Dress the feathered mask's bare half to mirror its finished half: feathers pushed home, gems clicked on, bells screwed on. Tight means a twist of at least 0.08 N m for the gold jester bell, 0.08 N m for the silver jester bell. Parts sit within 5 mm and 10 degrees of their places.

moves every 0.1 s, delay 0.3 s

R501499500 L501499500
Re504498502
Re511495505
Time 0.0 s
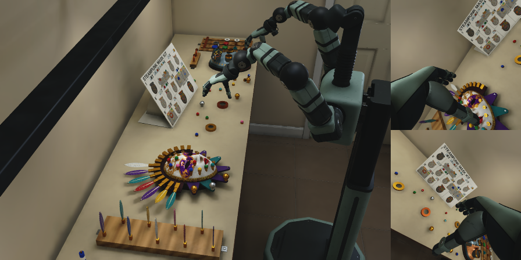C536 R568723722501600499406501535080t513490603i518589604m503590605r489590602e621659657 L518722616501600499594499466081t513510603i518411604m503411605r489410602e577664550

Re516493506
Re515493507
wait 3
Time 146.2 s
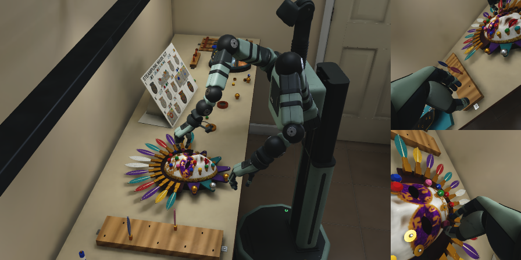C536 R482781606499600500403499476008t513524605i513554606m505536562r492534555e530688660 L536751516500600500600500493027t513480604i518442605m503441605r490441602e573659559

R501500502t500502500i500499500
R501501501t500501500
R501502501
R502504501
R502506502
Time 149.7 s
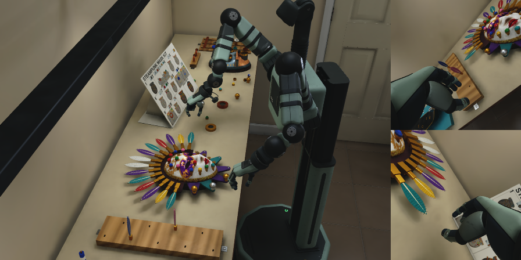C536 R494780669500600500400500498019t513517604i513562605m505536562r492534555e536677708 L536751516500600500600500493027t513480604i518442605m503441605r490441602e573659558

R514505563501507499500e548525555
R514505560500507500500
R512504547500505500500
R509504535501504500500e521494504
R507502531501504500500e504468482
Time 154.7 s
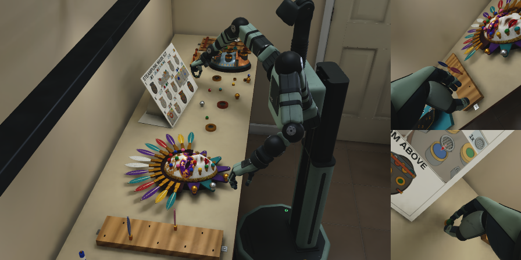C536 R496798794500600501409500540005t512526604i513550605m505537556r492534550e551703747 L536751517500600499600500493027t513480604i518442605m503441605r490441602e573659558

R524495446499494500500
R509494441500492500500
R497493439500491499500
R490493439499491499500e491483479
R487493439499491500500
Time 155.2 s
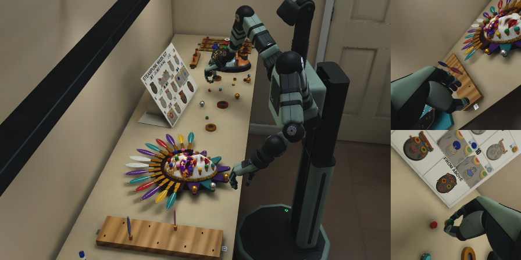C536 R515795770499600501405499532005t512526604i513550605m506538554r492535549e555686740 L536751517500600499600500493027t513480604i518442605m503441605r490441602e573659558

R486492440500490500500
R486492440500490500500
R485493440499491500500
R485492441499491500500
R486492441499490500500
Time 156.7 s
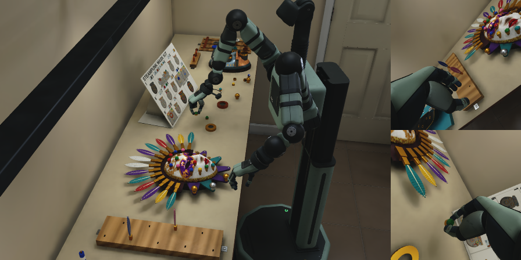C536 R495783673500600501402501480005t512526604i513550605m506538554r492535549e540669681 L536751516500600500600500493027t513480604i518442605m503441605r490441602e573659559

R486491443500491500500e497505493
R485491443499491500500e493508494
R485492442499491500500e492511489
R486492442500490500500e489514489
R487492442500490501500e485518493
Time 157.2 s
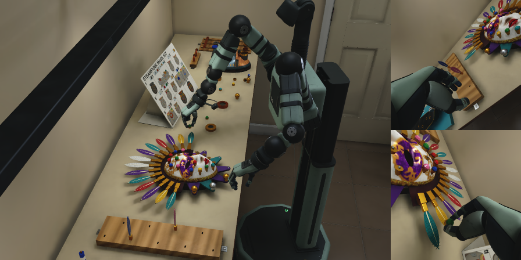C536 R487779641500600501407500464006t513526605i513550605m506538554r492536548e542670668 L536751516500600500600500493027t513480604i518442605m503441605r490441602e573659559

R486492443500491501500e484521490
R487493448500492500500e485523488
R490496455499492500500e487523486
R493502469499494501500e488522490
R496509484e489519494
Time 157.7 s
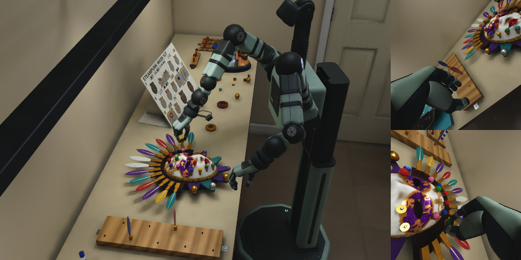C536 R480776609500600501415501448006t513526605i513550605m506538554r492536548e537678662 L536751516500600500600500493027t513480604i518442605m503441605r490441602e573659559

R499510495
hold
hold
R502499501500500500500
hold
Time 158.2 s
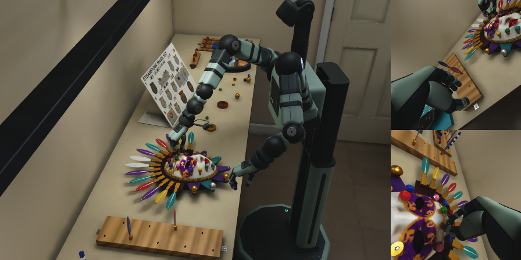C536 R477778597500600500418500443006t513526605i513550605m506538554r492536548e531687658 L536751516500600500600500493027t513480604i518442605m503441605r490441602e574659559

R501500501
R500501502
R500503503
R501504504
R502504503
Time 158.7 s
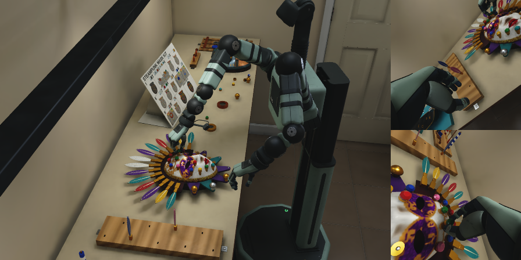C536 R477779597500600500418500443006t513526605i513550605m506538554r492536548e531687658 L536751516500600500600500493027t513480604i518442605m503441605r490441602e574659559

R501504502
R501505501
R501504501
hold
hold
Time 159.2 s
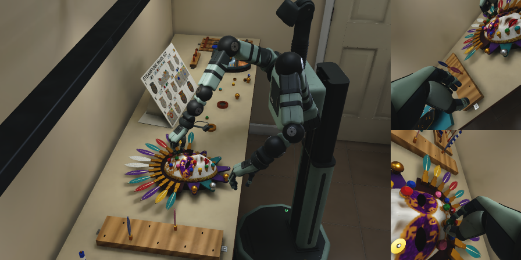C536 R477781598500600500418500443006t513526605i513550605m506538554r492536548e531688658 L536751516500600500600500493027t513480604i518442605m503441605r490441602e574659559

R501500501500501500500t500506499i501495499
R501500501500502500500t500502500i500499500
Rt500499500i500501500
hold
Rt500499500
Rt500499500i500501500e496503503
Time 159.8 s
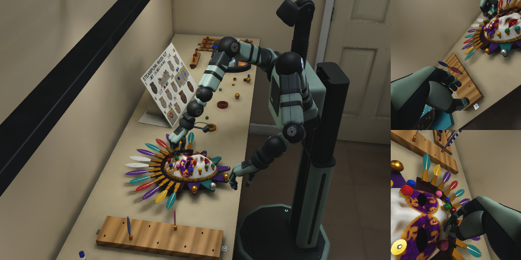C536 R477782598500600500417500444006t513525605i513551606m506538554r492536548e530689657 L536751516500600500600500493027t513480604i518442605m503441605r490441602e574659559

R502496501t500496500i499504500
R502492501t500493500i499509500m500499502r500499502e497500506
R502490501500499500500t500494500i500507500m500499503r500499504
R501490502500498500500t500498500r500498505
R501493501m500498504r500499505
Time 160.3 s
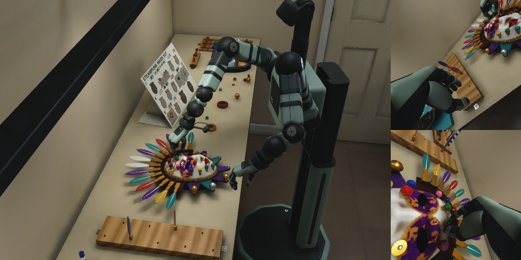C536 R477782598500600500417500444009t513523605i513552606m506538554r492536548e530689658 L536751516500600500600500493027t513480604i518442605m503441605r490441602e573659559

Rm500500505
Rr500500503
hold
hold
hold
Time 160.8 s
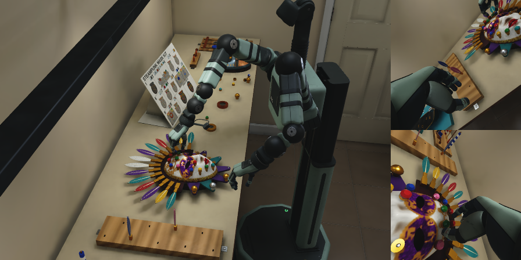C536 R477778598500600500418500442016t513519605i513559606m506535559r492534554e530688660 L536751516500600500600500493027t513480604i518442605m503441605r490441602e573659559

hold
R501499502
hold
R501499502
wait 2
R501499501500501500500t500505500i500495500
R501499501500502500500t500506500i500494500
Ri500494500
Rt499505500i500494500
R501500501499499500500t499505500i500494500
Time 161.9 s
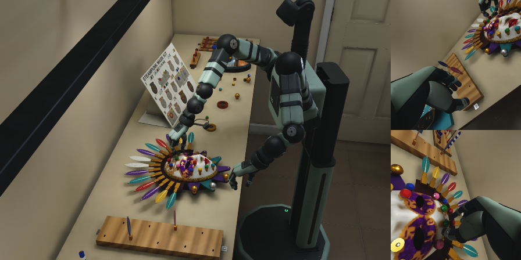C536 R477778598500600500418500443015t513520605i513559606m506537562r492534556e530687660 L536751516500600500600500493027t513480604i518442605m503441605r490441602e573659559

Rt499505500i500494500
R501500502500499500500t500503499i500496499
Rt501509497i502490497m500500499r500500499
R502500501t500502500i500499500m499500501r500500499
R502501501r499500500
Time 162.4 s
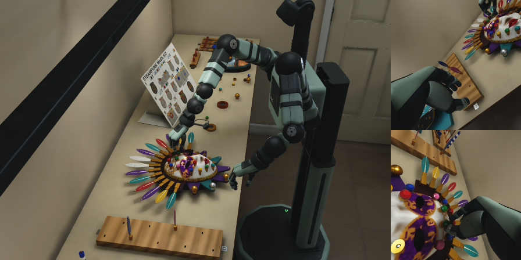C536 R477778598500600500418500443003t512528605i513550606m506537562r492534556e530688660 L536751516500600500600500493027t513480604i518442605m503441605r490441602e573659559

R501503501i499504501r500500501
R501505502
R502507502i499504501
R503509502
R504511503i499504501
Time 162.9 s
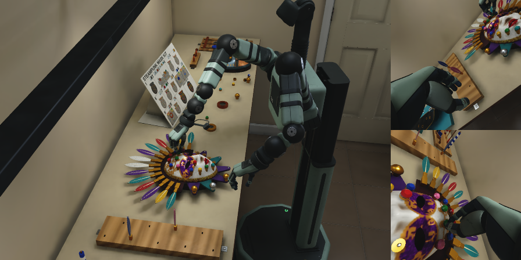C536 R478779598500600500418500443000t512531605i514545605m505537563r491534555e530688660 L536751516500600500600500493027t513480604i518442605m503441605r490441602e573659559

R504513504i499505501
R504515504
R500500501501500499500i499506502
R501499501t501501499i499507502
Ri499506502
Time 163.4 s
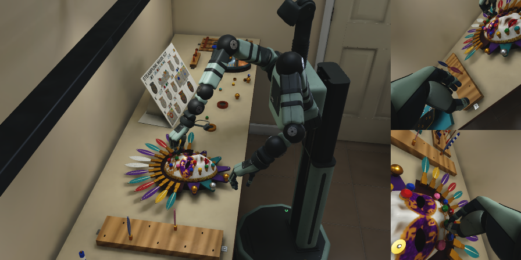C536 R477779598498600499418498443000t512530605i514545604m505537563r492534556e529688660 L536751516500600500600500493027t513480604i518442605m503441605r490441602e573659559

Ri500499500
Rt500501500
Ri500497499
R501497501t500496500i500502499
R501494501500500499500t500493500i499506499
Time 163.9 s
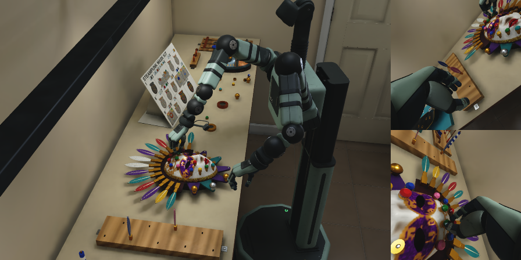C536 R477779598499600500418499443001t513531604i513551606m505537563r492534556e530688660 L536751516500600500600500493027t513480604i518442605m503441605r490441602e573659559

R501488503t500489500i499510500
R502482506t500489500i499511500
R504483516i500508500
R507491532500502500500
R509498546500503500500
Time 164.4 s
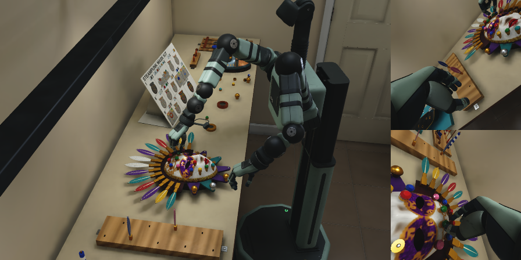C536 R477777598500600500418500443007t512525604i513553605m505537563r492534556e530687661 L536751516500600500600500493027t513480604i518442605m503441605r490441602e573659559

R511502556500504500500
R512503560500504500500
R512504561500504500500
R512504561500503500500
R512504561500503500500
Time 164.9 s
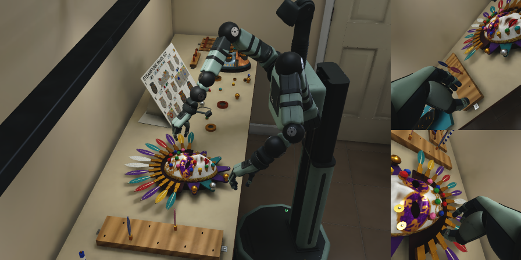C536 R480773616500600500416500446019t512518604i513561605m505537563r492534556e532678674 L536751516500600500600500493027t513480604i518442605m503441605r490441602e573659559

R512504561500504500500e510498548
R512504561501504499500e512501549
R512504561501504499500
R512504561500504500500
R513504561500504500500
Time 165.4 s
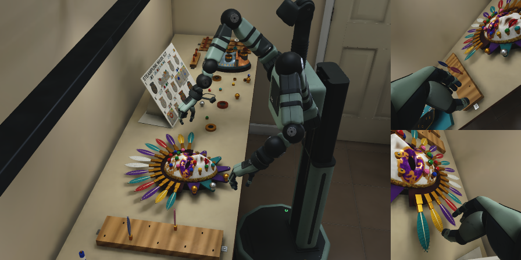C536 R486775648500600499412499452019t512518604i513561605m505537563r492534556e536674699 L536751516500600500600500493027t513480604i518442605m503441605r490441602e573659558

R513504561500504500500
R512504561501504500500
R512504561501504500500
R512504561500504500500
R513505560500503500500
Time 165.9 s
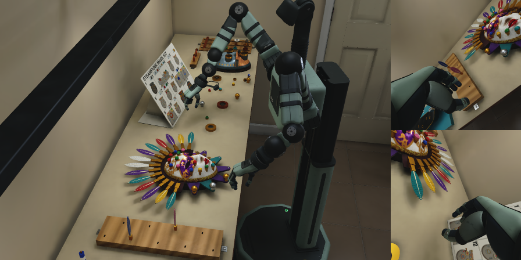C536 R491777681500600500409500458019t512518604i513561605m505537563r492534556e548677726 L536751517500600500600500493027t513480604i518442605m503441605r490441602e573659558

R513505560501503499500e522497508
R512504560501504499500e507486491
R512503560501504500500e496485485
R512504560501504500500e489492488
R513504561501504500500e483499491
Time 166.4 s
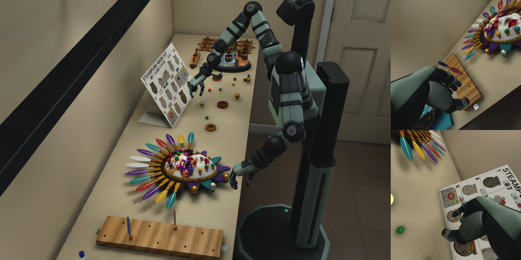C536 R496780713500600499407500464019t512518604i513561605m505537563r492534556e565681741 L536751517500600499600500493027t513480604i518442605m503441605r490441602e573659558

R513504560500504500500e480506496
R512504555500504500500e481513501
R510505547e490516508
R508508535500502500500
R505512519
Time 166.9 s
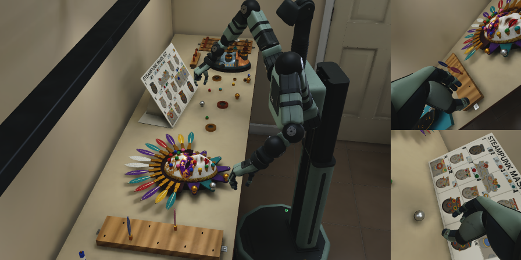C536 R502782745501600500404501471019t512518604i513561605m505537563r492534556e559678736 L536751517500600500600500493027t513480604i518442605m503441605r490441602e573659558

R503512508
R501507501
hold
hold
hold
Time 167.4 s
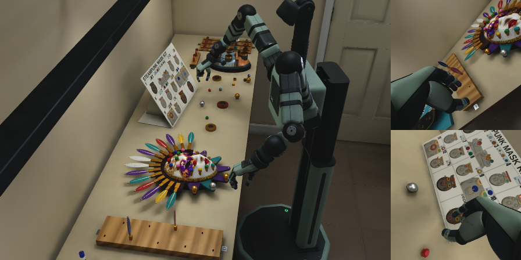C536 R504788762501600499403501474019t512518604i513561605m505537563r492534556e557686741 L536751517500600499600500493027t513480604i518442605m503441605r490441602e573659558

hold
hold
R501498498
hold
hold
R501499499
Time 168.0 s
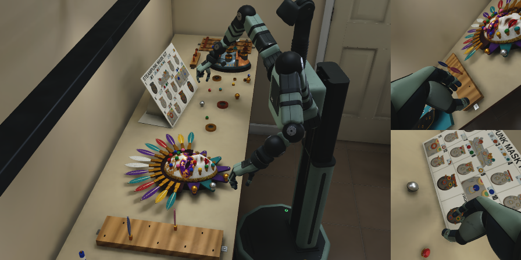C536 R504788762501600500403501475019t512518604i513561605m505537563r492534556e557686741 L536751517500600499600500493027t513480604i518442605m503441605r490441602e573659558

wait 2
B498500492
B493500478
B488501462
B484501448
B481501438
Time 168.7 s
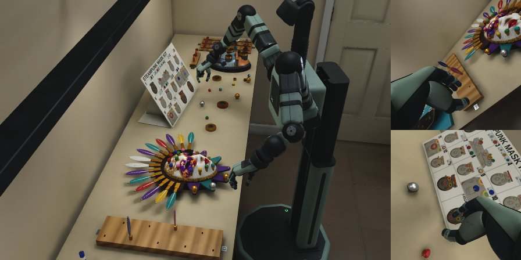C536 R505788762501600500403501475019t512518604i513561605m505537563r492534556e558686741 L535751517500600499600500492027t513480604i518442605m503441605r490441602e573659559

B478501431
B478502430
B479502433
B482501440
B485501451
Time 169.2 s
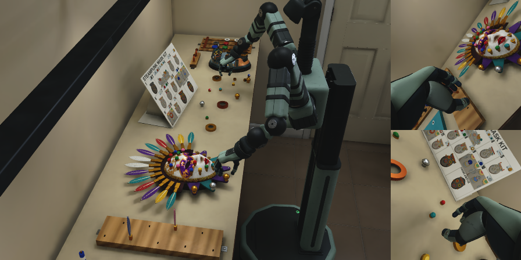C536 R541788780501600500400501495019t512518604i513561605m505537563r492534556e588686750 L523751535500600499596500473027t513480604i518442605m503441605r490441602e568659568

B489501465
B494500482
hold
hold
hold
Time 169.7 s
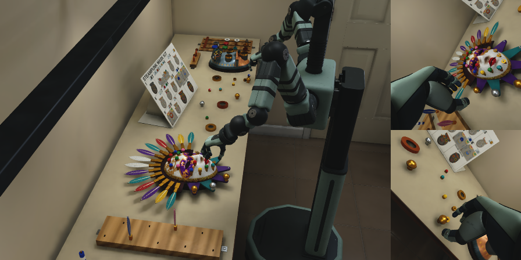C536 R581788791500600499401500515019t512518604i513561605m505537563r492534556e621686752 L513751555500600499589500454027t513480604i518442605m503441605r490441602e564659578

hold
hold
R499501508
R494505519
R489509530500501500500
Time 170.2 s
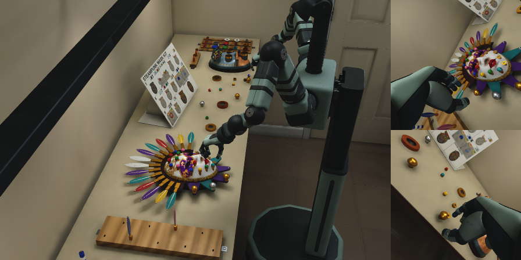C536 R582788792501600499401501516019t512518604i513561605m505537563r492534556e622686752 L512751555500600499588499453027t513480604i518442605m503441605r490441602e564659578

R487511537
R488513536
R491515530501501501500
R495516518
R499515507 L501500498
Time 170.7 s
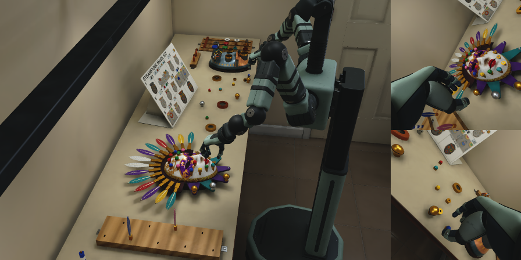C536 R578791803501600499401501516019t512518604i513561605m505537563r492534556e622696757 L513751555500600499588500453027t513480604i518442605m503441605r490441602e564659578

R500508500
R500502498
hold
hold
hold
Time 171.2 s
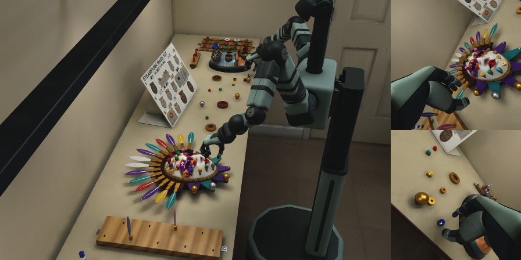C536 R575799812500600500402500517019t512518604i513561605m505537563r492534556e622708761 L513751556500600499588500453027t513480604i518442605m503441605r490441602e564659578

hold
R498508499t500503500i500497500
R496516499t500505500i500496500
R497519499
R499515499t500504500i500496500
R500508499t500503500i500496500
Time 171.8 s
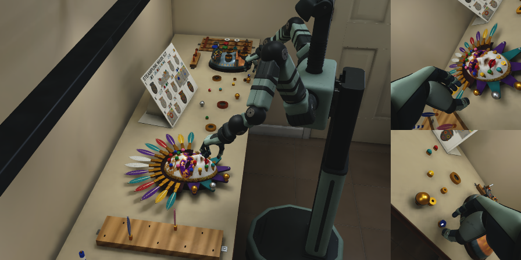C536 R574802812500600500401500517017t512519604i513560605m505537563r492534556e622710761 L513751555500600499588500453027t513480604i518442605m503441605r490441602e564659578

Rt500503500i500496500
Rt500503500i500496500
Rt500503500i500496500
Rt500503500i500496500
Rt500503500i500495500
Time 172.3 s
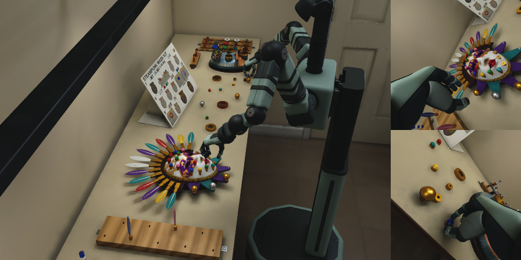C536 R573808812500600500402500517009t513524604i513555605m505537563r492534556e621715762 L513751555500600499588500453027t513480604i518442605m503441605r490441602e564659578

Rt500501499i500498499r500500499
Rt501506498i501494498m500500498r500500498
R501498498m500500497r500500497
R500495498t501507498i501494498
R499488497m500500497r500500498
R497481492r500500498
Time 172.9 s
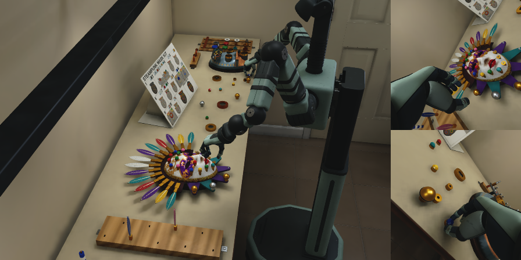C536 R573808812500600500402500517005t513526604i513551605m505537562r492534555e621715762 L513751555500600499588500453027t513480604i518442605m503441605r490441602e564659578

R489479480500501500500m500500497r500500498
R482481468500502500500r500500498
R476483458500502500500
R472484452500502500500t500506499m501500497r500500498
R471485450500503499500e482468482
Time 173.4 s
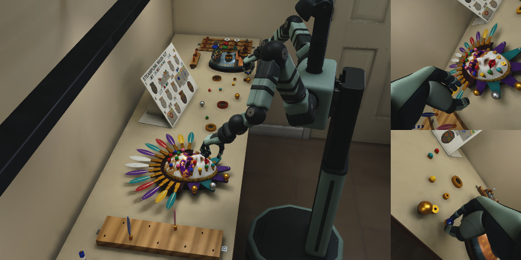C536 R570800807500600500402500518005t513526604i513551605m505537558r492534551e619707760 L513751556500600499588500453027t513480604i518442605m503441605r490441602e564659578

R471485450500503500500
R470485449500503500500
R470485449499502500500r500501499
R470485449499502500500
R470485450500503500500
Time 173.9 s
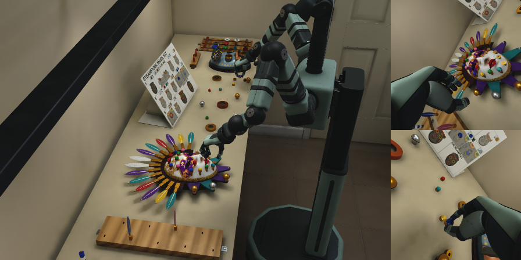C536 R555793781500600500403500523005t512526604i513551605m506537555r492534549e611689751 L513751555500600499588500453027t513480604i518442605m503441605r490441602e564659578

R470485449500503500500
R470485449500503500500
R470485449499503500500
R471485450499502501500
R471485450500502501500
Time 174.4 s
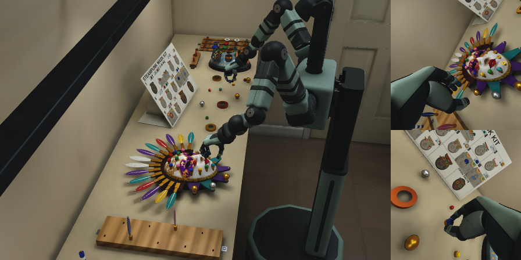C536 R540785754500600500404500528005t512526604i513551605m506537555r492535548e599677737 L513751555500600499588500453027t513480604i518442605m503441605r490441602e564659578

R471485450500503500500
R471485449500503500500
R470485450500503500500
R470485450499503500500
R471485450499503500500
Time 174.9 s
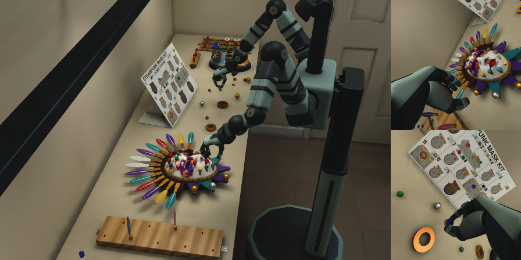C536 R524777727500600500405500533005t512526604i513551605m506537555r492535548e587670717 L513751555500600499588500453027t513480604i518442605m503441605r490441602e564659578

R472485452500503501500
R473485453500502501500
R476488458500502500500
R480493466500502500500e490510483
R488503479e488511498
